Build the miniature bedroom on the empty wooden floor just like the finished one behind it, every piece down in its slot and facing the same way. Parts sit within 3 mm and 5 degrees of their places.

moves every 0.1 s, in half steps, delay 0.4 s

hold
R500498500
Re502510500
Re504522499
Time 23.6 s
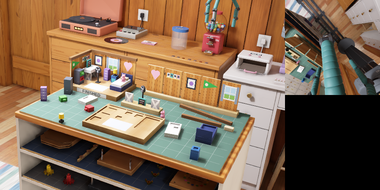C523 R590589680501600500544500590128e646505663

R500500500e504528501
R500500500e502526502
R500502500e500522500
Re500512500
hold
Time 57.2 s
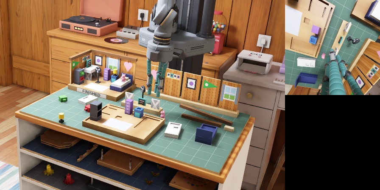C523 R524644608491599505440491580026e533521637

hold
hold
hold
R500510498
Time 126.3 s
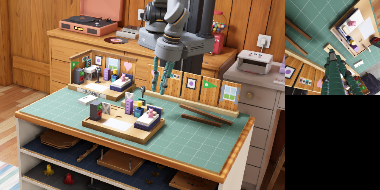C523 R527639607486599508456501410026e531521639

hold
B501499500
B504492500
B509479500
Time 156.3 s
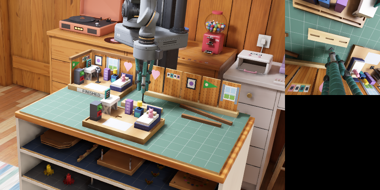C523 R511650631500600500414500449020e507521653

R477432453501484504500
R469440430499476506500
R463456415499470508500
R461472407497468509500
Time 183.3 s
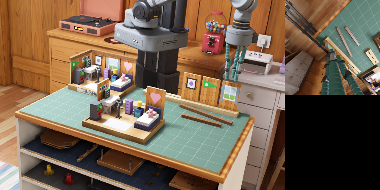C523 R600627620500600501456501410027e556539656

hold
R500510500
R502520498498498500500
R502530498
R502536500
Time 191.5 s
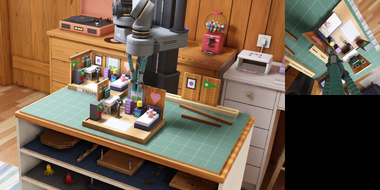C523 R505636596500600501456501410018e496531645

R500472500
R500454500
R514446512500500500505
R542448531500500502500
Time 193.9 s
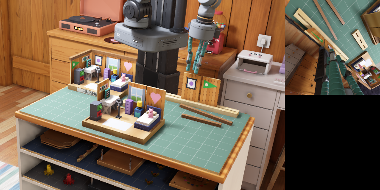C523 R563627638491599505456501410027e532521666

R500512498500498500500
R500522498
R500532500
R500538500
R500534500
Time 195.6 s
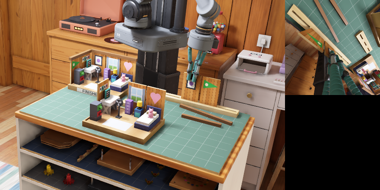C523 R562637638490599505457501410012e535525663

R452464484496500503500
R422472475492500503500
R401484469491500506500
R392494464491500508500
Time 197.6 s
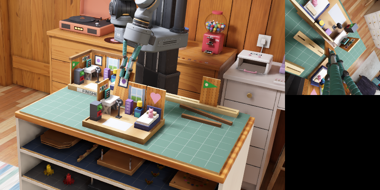C523 R492631614477596485458477412011e495518664

R494502489
R488506480502500500500
R489506482
R494506489
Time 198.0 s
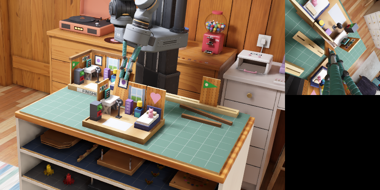C523 R492631614477596484458476412011e495517664

R497504496
R500504498
R502504498
R504502497
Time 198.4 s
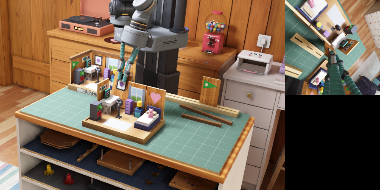C523 R490633611478596486458477412011e495519661

R502502500497500496500
R498504502497500494500
R497504505
R498502500504500497500
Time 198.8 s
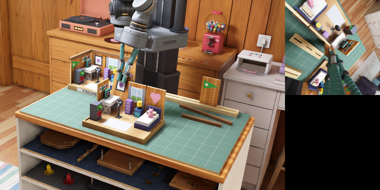C523 R491633610477596485458477412011e495519661

R494502491513500496500
R491502481521500490500
R488502476522500488500
R488504478520500488500
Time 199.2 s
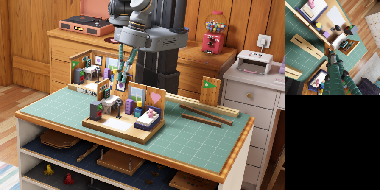C523 R490634611480597484458477412011e493519662

R493506483515500491500
R496508489509498496500
R497510494504498499500
R499512496
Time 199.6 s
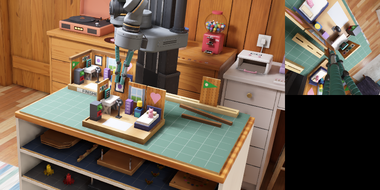C523 R488634606489599501456496410011e490525652

hold
hold
R500502500500500500510
hold
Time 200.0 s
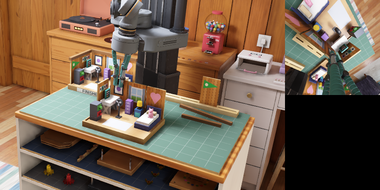C523 R487636605491599506457501410011e489528648

hold
hold
R500498500
R500490500
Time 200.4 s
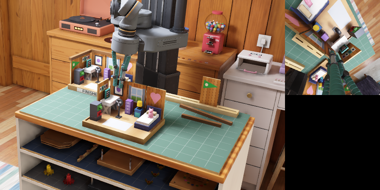C523 R487637605491599506457501410019e489528648

R500478500
R498460500
R504444501500502500505
R536442510500512502500
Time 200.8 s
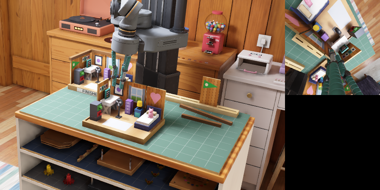C523 R487636605491599506457501410022e489528649

R571452520499522504500
R598472525499528504500
R607488528499532504500
R605498528499534504500
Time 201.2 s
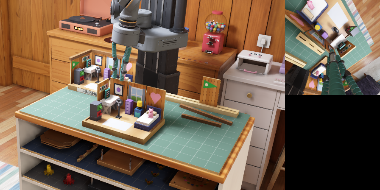C523 R490625605491599506453501411027e490523653

R605500528499534504500
R605500530499534504500
R607500530499534504500
R607500528496532503500
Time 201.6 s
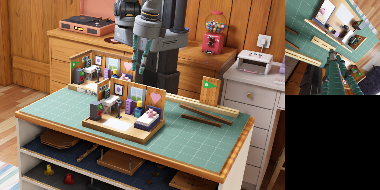C523 R512621611488599506434497424027e503521656

R605500528496532503500
R605500528496534503500
R605498528496534503500
R607498528496532503500
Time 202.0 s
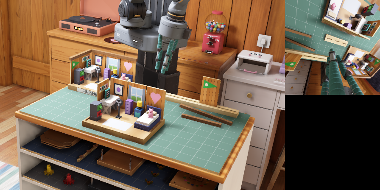C523 R535621617486599508418493443027e518522657

R605500528496532503500
R600504527494532503500
R596508526494530503500
R577514521496522501500
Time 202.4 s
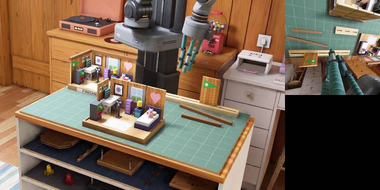C523 R558621624485598509407489466027e533524659

R553518513496516501500
R527520505498510500500
R513518502500504498500
R504512499500502498500
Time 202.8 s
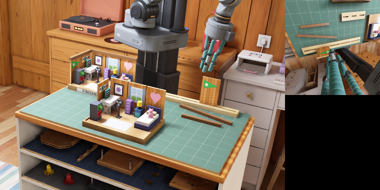C523 R578623629484598509402485487027e548529660

hold
R500500500
hold
hold
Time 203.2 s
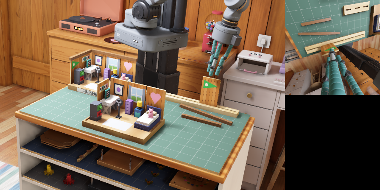C523 R582626630484598508402485492027e552532660

R500510500
R502522500498498500500
R502534498
R502540498
R500538500
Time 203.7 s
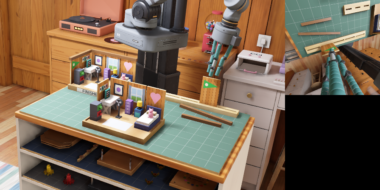C523 R582627630484598508401485492027e552532659

R500528502500500500482
R500516500
R500506500
hold
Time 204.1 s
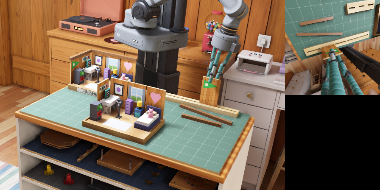C523 R582635630484598508402484491027e553535658

R500500500
hold
R500498500
R500492500
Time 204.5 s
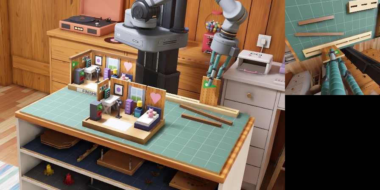C523 R582637630484598507402484491023e554536658

R500484500
R500478500500500500496
R500472500
R498456500
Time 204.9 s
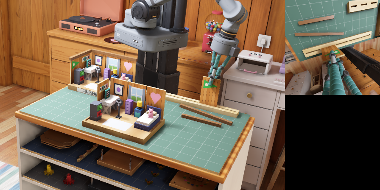C523 R582637630484598508402484491012e554536658

R498434500
R494412499500498500500
R485402497500496500500
R463414488500488500500
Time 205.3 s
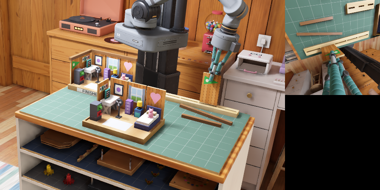C523 R582630630484598507402485491011e552533659

R440434480500478498500
R414460471498472498500
R401480467498468498500
R396490464498464498500
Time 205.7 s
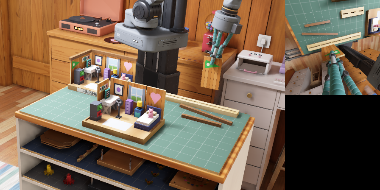C523 R579611629485599506402486487011e546525663

R396492464495464497500
R398490465495464497500
R396488466495464497500
R396488464494464499500
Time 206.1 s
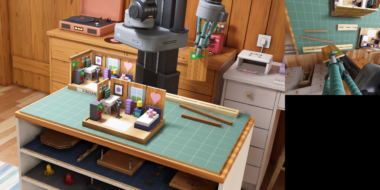C523 R558604622487599501408488464011e530519665

R398490463494464499500
R398488465494464499500
R398488465494466499500
R398488465494466499500
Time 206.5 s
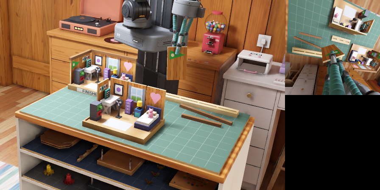C523 R536602614490599493420488441011e513515668

R398490463494464499500
R398488463492464499500
R398488465492464499500
R398488465492464499500
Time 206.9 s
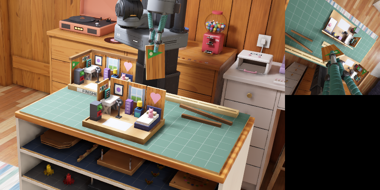C523 R514600606495599487439486422011e498513670

R398488465492464499500
R398488463490466500500
R398490463490466500500
R398488465490464500500
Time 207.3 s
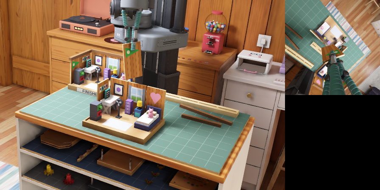C523 R492597599500598481461483409011e485514671

R403494467490464500500
R418522472490470500500
R437554477492478501500
R463582484494488501500
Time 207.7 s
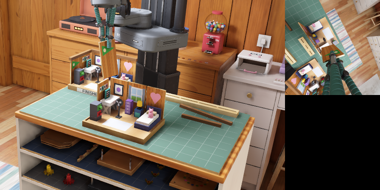C523 R469595591507597476486477404011e472517667

R484600491496494501500
R495604497
R498594500500498502500
R500558502
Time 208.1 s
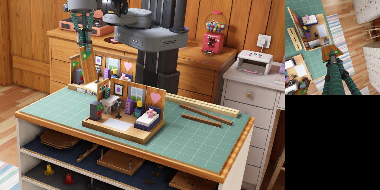C523 R455605586513595472502472404011e461524663

R504520501
R504500501
hold
hold
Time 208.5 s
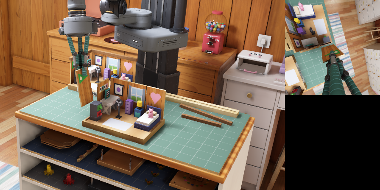C523 R454624585512595472504472404011e459529658

hold
R500520500
R500540500
R500540498
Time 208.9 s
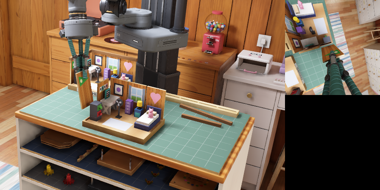C523 R454624585512595472504472404011e459529658

R500528498
hold
R500502502
hold
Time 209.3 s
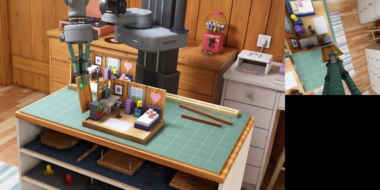C523 R454630585512595472504472404011e458531656

hold
hold
R509502496500500498500
R519506491499500496500
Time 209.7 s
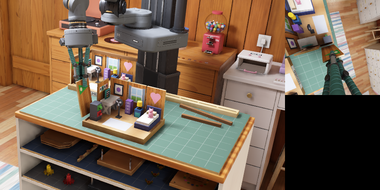C523 R454632585512595472504472404011e458532656

R519508491
R513506494
R506506497
R502506500
R500502502
R501502504
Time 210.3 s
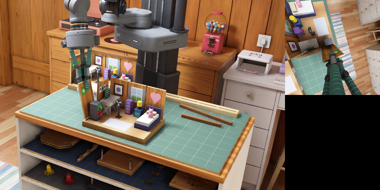C523 R457633584514595472503471404011e459533654

R498502502502500500500
R498504498506500497500
R497502494506500499500
R499502496503500504500
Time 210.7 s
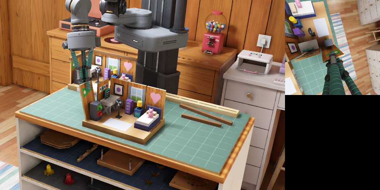C523 R458634584514595472503471404011e459533654

R509500496504500511500
R519498493509500519500
R524500488512500524500
R524502488510500525500
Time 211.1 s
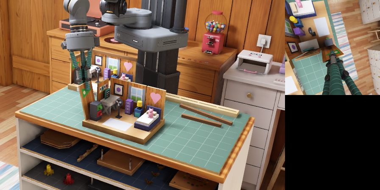C523 R457634583515596475503475403011e459534652

R519504491507500519500
R511508494504500509500
R505512495501500504500
R502510498
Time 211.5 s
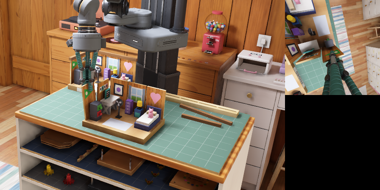C523 R461635582501598482507482402011e470534647

R500506498
hold
hold
R500502500500500500510
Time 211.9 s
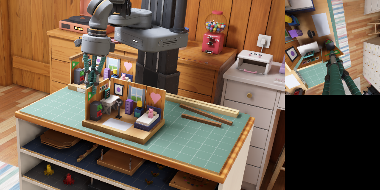C523 R463637581493599485508485401011e473536644

R500502500500500500509
hold
hold
R500494500
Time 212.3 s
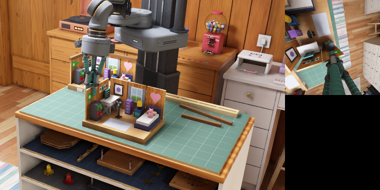C523 R463637581494599485508485401011e473536644

R500484500
R500466500
R502446500
R521440506500504500517
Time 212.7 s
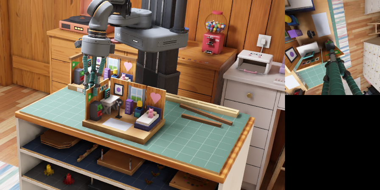C523 R463637581494599485508485401020e473536644

R558448516502510498500
R589468523504516497500
R602490526504520497500
R606504526503520495500
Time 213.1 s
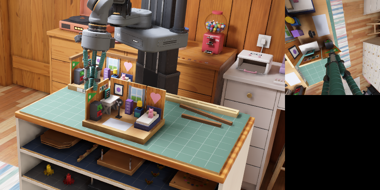C523 R464628581494599484507485401020e474532648

R605508528503520495500
R607508530503520495500
R608510527503520495500
R608510527503520495500
